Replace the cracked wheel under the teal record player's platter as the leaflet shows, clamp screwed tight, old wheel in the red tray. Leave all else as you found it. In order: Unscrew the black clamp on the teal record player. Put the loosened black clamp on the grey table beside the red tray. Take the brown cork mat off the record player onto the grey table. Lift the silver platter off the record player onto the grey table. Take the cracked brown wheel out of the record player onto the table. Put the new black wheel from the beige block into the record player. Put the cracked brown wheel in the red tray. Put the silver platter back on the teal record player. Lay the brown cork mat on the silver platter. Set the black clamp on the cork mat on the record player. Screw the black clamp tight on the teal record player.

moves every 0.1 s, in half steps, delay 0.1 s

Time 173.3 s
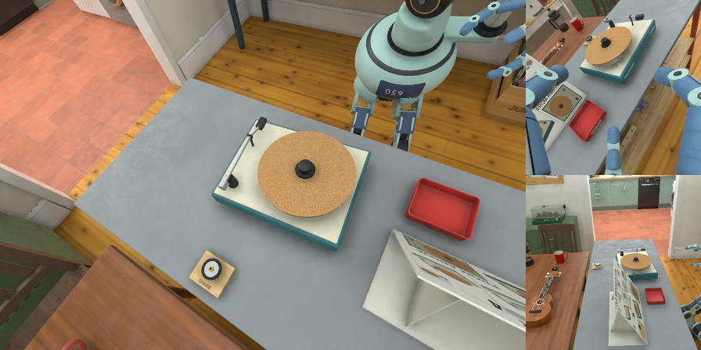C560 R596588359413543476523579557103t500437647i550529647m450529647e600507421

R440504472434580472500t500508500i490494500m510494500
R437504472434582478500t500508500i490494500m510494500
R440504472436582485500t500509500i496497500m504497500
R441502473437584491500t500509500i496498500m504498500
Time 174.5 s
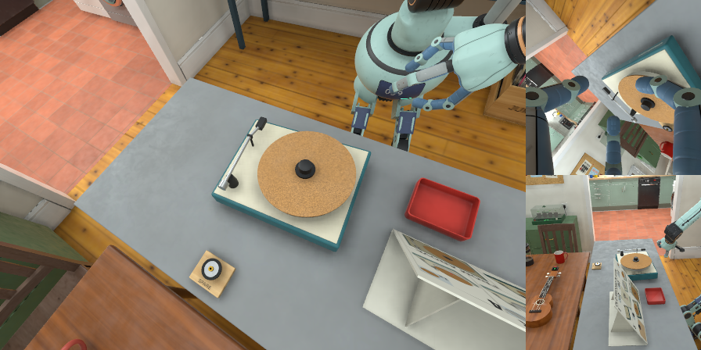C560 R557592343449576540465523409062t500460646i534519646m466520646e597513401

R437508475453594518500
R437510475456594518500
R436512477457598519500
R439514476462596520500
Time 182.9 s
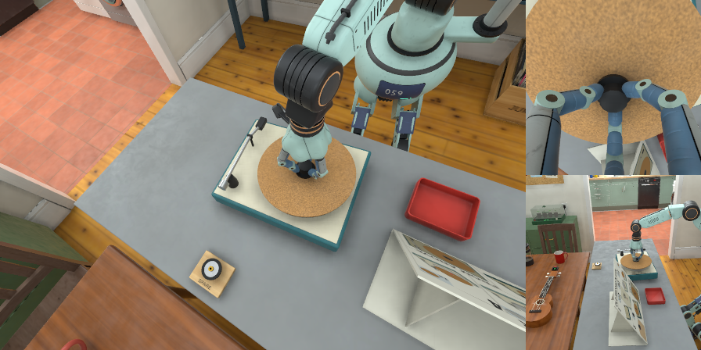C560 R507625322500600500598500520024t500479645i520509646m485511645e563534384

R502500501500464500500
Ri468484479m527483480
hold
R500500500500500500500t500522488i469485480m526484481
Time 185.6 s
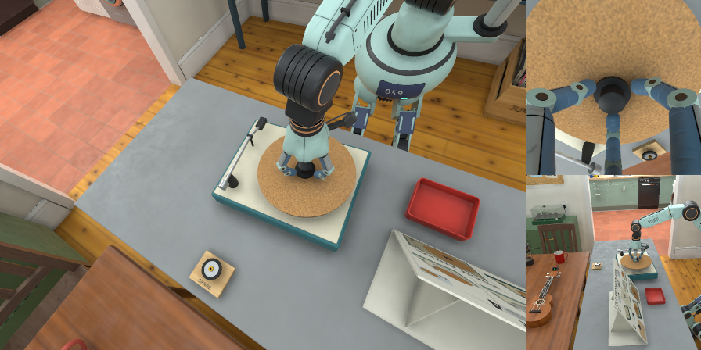C560 R507625322500600500471500404047t500469646i528516647m472516647e563535384

R502500501500608500500
R500500500500608500500
R500500500497608500500
R500500500497608500500
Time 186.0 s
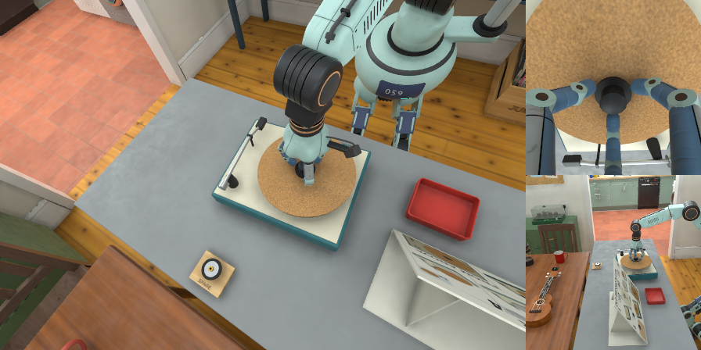C560 R507625322500600500410500456047t500469646i528516647m472516647e563535384

R500500500500610500500
R500500500500612500500
R500500500500608500500
R500500500500608500500
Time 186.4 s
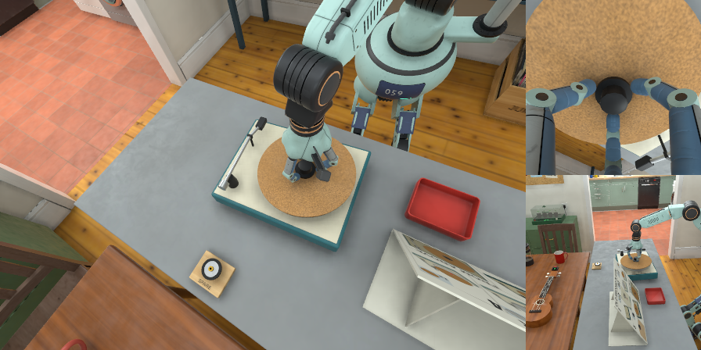C560 R507625322500600500407500536047t500469646i528516647m472516647e563534384

R500500500500612500500
R500500500498612499500
R500500500497612500500
R500500500500610500500
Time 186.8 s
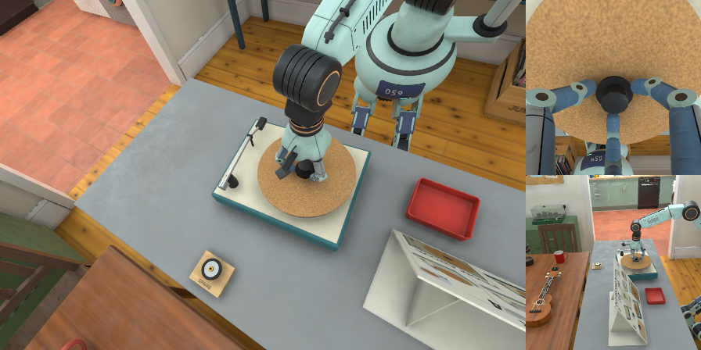C560 R507625323500600500464500593047t500469646i528516647m472516647e563535384

R500500500500608500500
R500500500500610500500
R500500500500580500500
R500500500500538500500
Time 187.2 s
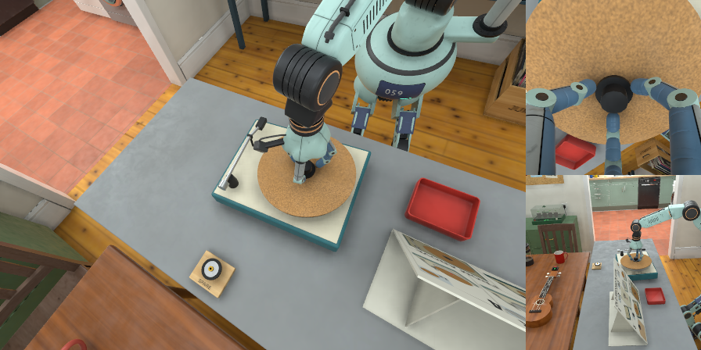C560 R507625323500600500541500591047t500469646i528516647m472516647e563534384

hold
hold
Rt500505500i495498500m504498500
hold
Rt500505500i495497500m504498500
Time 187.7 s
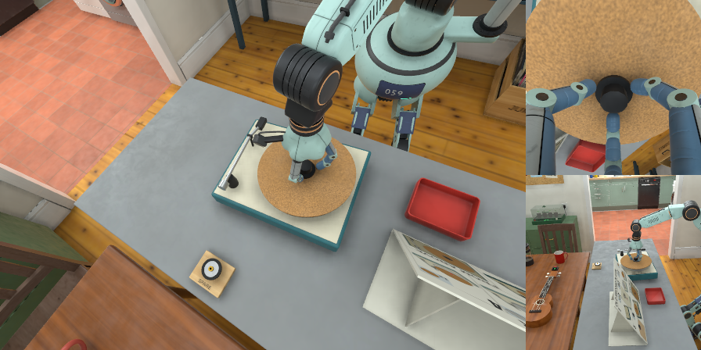C560 R507625323500600500549500587045t500470646i527515647m473515647e563534384

Rt500505500i495497500m504498500
Rt500505500i495497500m504498500
Rt500505500i498499500m504498500
Rt500505500i500500499m504498500
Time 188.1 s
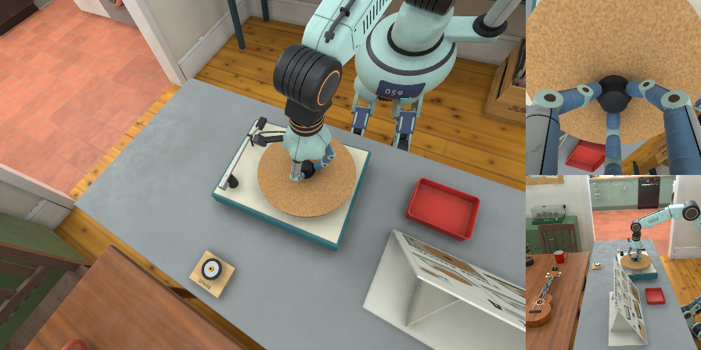C560 R507625323500600500549500587033t500477646i522513647m478513647e563534384

Rt500501500i498498499m501500500
Rt500510495i484491492m513492493
Rt500517491i475485486m522487487
Rt500519491i473485485m524486486
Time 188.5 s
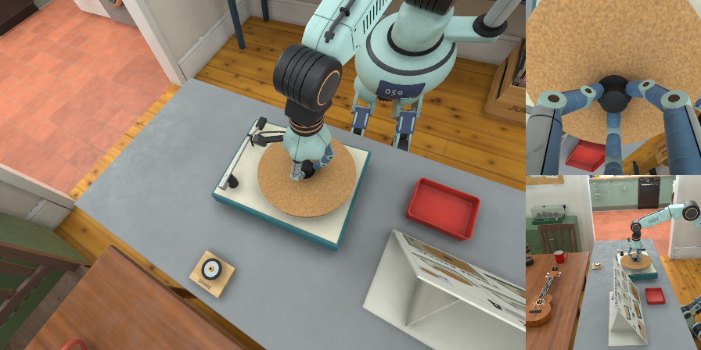C560 R507625323500600500549500587030t500479646i522512647m480512647e563534384

Rt500518491
hold
hold
R500500500500454500500
R500500500500408500500
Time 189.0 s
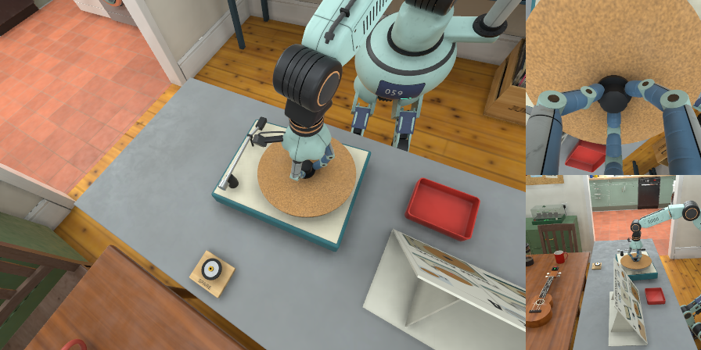C560 R507625323500600500545500589030t500480646i522512647m480513647e563535384

R501500498499392502500t500519491i472485484m525485485
R501500498499390502500t500521489i469483481m528483482
R500500500500388500500t500523487i466481478m530481479
R498500499498390499500t500524486i465481476m532480477
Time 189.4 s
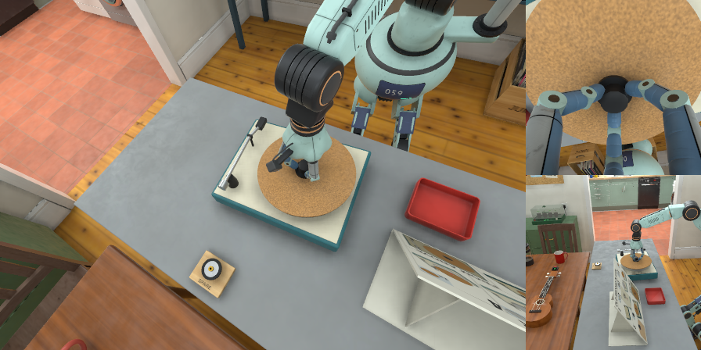C560 R507625323499600501468499595029t500480646i522512647m480513647e563534384

R498500499498388499500
R500500497500392500500
R500500497500390500500
R500500497500392497500
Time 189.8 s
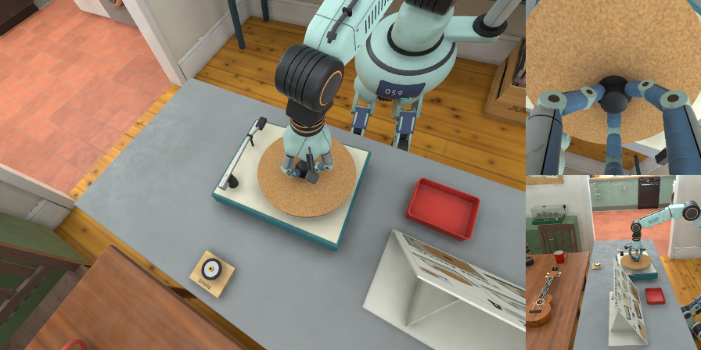C560 R507625323499600501408499540029t500481645i522512647m480513647e563534384

R500500497500388497500
R500500497500390497500
R501500498501392498500
R501500498501390498500
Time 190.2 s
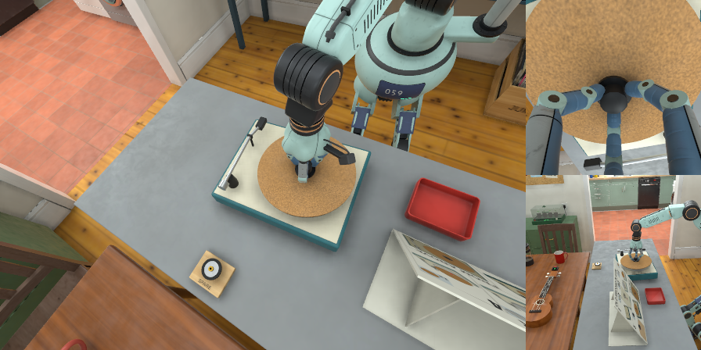C560 R507625323500600500409500459029t500480646i522512647m480513647e563534384

R501500498501392498500
R501500498501388498500
R501500498501388498500
R503502497503390500500
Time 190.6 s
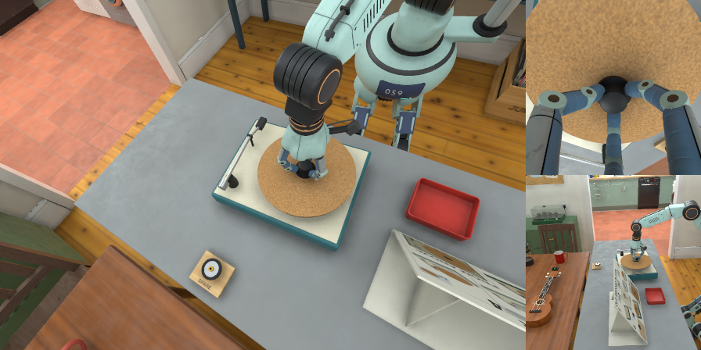C560 R507625323500600499469499405029t500480646i522512647m479513647e563534384

R503502497503392500500
R501502498503392500500
R501502498502392501500
R501502498502388501500
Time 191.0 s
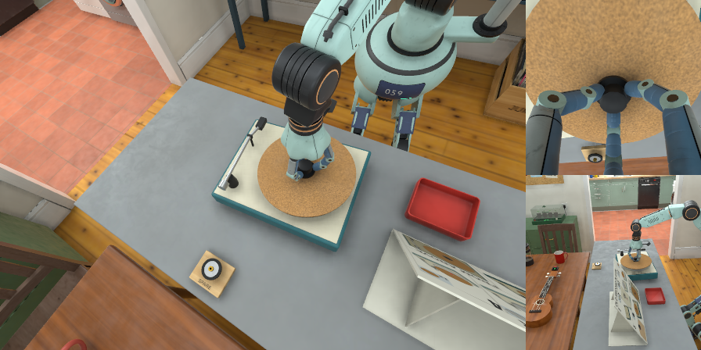C560 R507624323500600499548499412029t500480646i522511647m480512647e563534384

R501502498502390501500
R501502498502390501500
R501502498502392501500
R501502498500388503500
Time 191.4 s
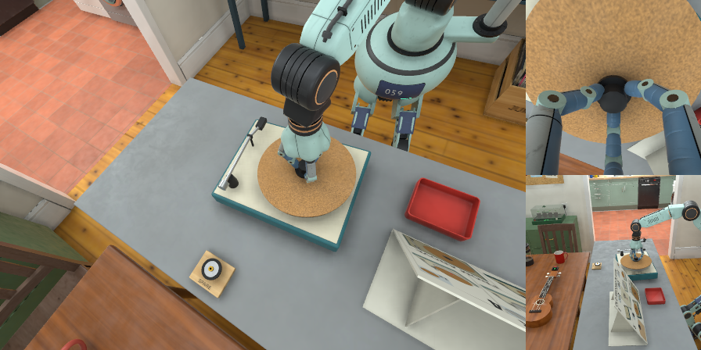C560 R507624323501600500597499476029t500480646i522511647m480512647e563535384

R503502500500392503500
R501502498500396503500
R501502498500436503500
R501502498499478502500
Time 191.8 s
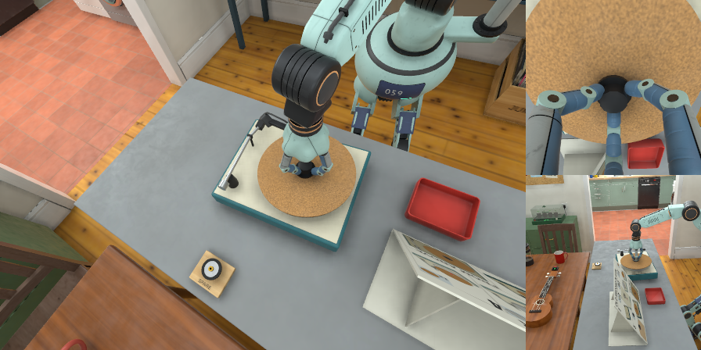C560 R507624323501600500587499549029t500480646i522511647m480512647e563535384

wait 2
Rt500524487m531481478
Rt500516491i473486484m523486485
R500500500t500501498i491496495m507495495
Rt500490501i504504499m494503499
Rt500489501i506505499m492504500
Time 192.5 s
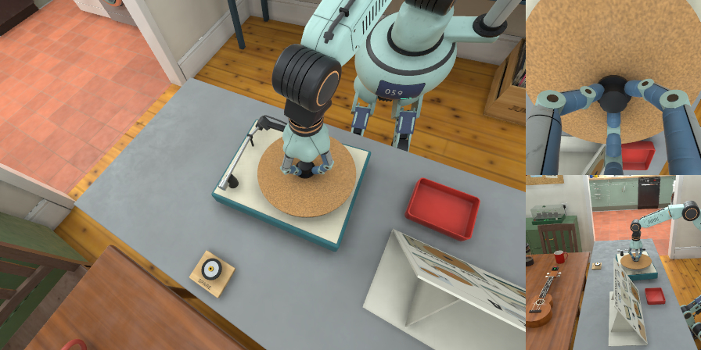C560 R507624323501600501585499553030t500479645i522511647m480512647e563535384

Rt500489501i506506500m491505501
Rt500496501i504503501m495502501
Rm499501500
Rt500501500
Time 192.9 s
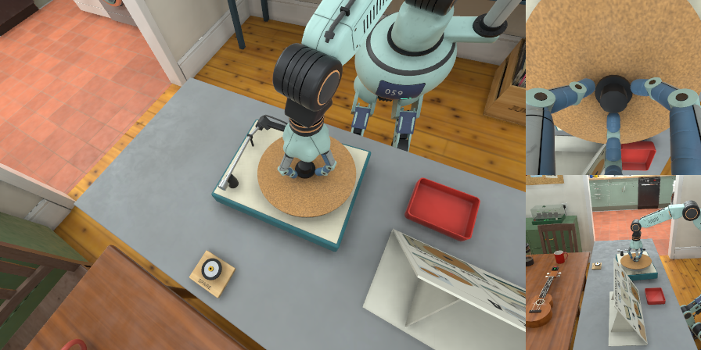C560 R507624323500600500585500553048t500467647i528516647m472516647e563534384

hold
Ri499499500
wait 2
R500500500500546500500
R500500500500592500500
R500500500500606500500
R501500498500608500500
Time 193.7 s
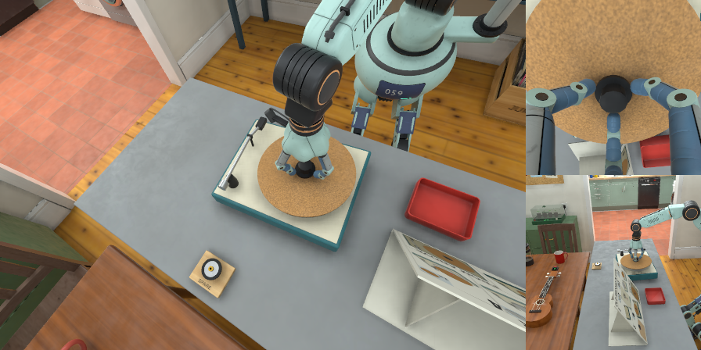C560 R507624323500600500598500521047t500468647i527516647m473516646e563534384

R501500498500610500500
R500500500500612500500
R500500500498608499500
R500500500498608499500
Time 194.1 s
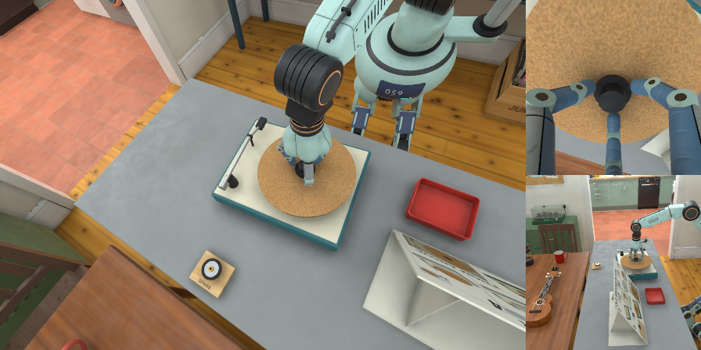C560 R507624322500600500582500443047t500468647i527516647m473516646e563534384

R500500500500610500500
R500500500500610500500
R500500500500608500500
R500500500500608500500
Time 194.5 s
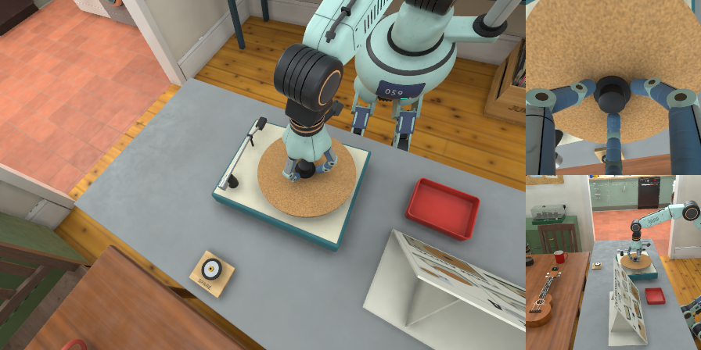C560 R507624322500600500514500401047t500468647i527516647m473516646e563534384

R500500500498612499500
R500500500498612499500
R499500502500608500500
R500500500500610500500
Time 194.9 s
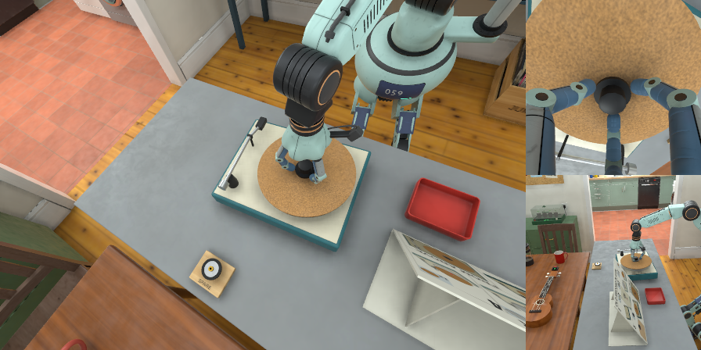C560 R507624322500600500437500422047t500468647i527516647m473516646e563534384

R500500500500612500500
R500500500500612500500
R500500500500608500500
R500500500499610502500
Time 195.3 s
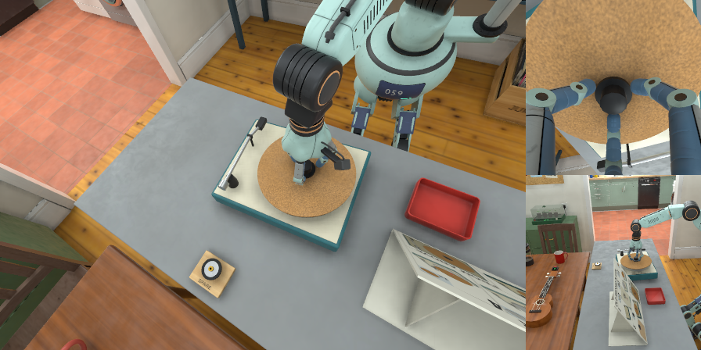C560 R507624323500600500400500493047t500468647i527516647m473516646e563535384

R500500500499612502500
R500500500498610499500
R500500500498608499500
R500500500500612500500
